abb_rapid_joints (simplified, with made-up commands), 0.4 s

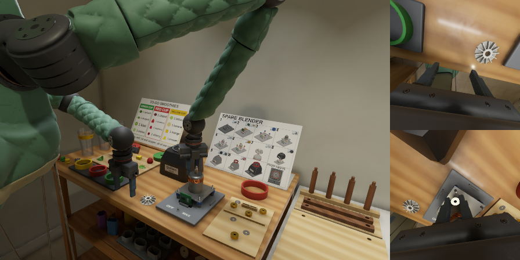R joints -49 131 1 130 73 -32 41, 499 -430 92, 0 0 -100, 48 -88 0, 21. L joints 69 4 -108 120 -119 84 104, 356 -203 48, 0 -1 -100, -29 -96 1, 74. Torso joints 861. Base. Camera -314 -654 524, 93 25 -28, 27 -96 3
T_ROB_R: MoveAbsJ [-49.1,131.2,1.1,129.9,72.9,-31.9,40.6], v10, fine, tool0;
T_ROB_R: g_MoveTo 20.6;
T_ROB_L: MoveAbsJ [69.3,4.0,-108.5,120.0,-118.6,83.9,104.3], v10, fine, tool0;
T_ROB_L: g_MoveTo 74.1;
Set_torso [860.5];
Set_base [0.0,0.0,0.0];

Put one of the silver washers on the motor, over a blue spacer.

T_ROB_R: MoveAbsJ [-51.7,132.3,2.7,127.8,73.8,-31.0,40.3], v60, fine, tool0;
T_ROB_R: g_MoveTo 16.7;
T_ROB_L: MoveAbsJ [69.3,3.9,-108.4,119.9,-118.5,84.0,104.3], v10, fine, tool0;
Set_base [-0.1,0.0,0.0];
